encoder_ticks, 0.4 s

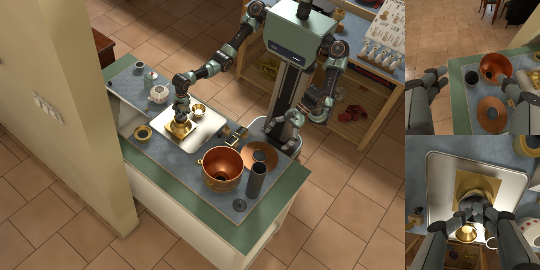R joints 50 4 56 3 -107 73, 649 -272 154, 0 0 -100, 26 -97 0, 0, tips 0 -9 145, 12 8 147, -12 8 147. L joints 50 17 102 29 -107 86, 663 282 435, 69 -18 -70, -25 -97 0, 89, tips 0 54 146, 12 -52 147, -12 -52 147. Torso joints 739. Base. Camera 1602 605 1664, -48 -37 -80, -64 77 4
2622,2092,2688,2077,833,2878,0,0,-9,145,12,8,147,-12,8,147,2622,2246,3211,2377,834,3030,89,0,54,146,12,-52,147,-12,-52,147,739,0,0,2048

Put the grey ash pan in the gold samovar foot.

2616,2097,2692,2081,834,2875,0,0,-6,144,12,4,146,-12,6,146,2622,2246,3212,2376,834,3030,89,0,54,146,12,-52,147,-12,-52,147,739,0,0,2048
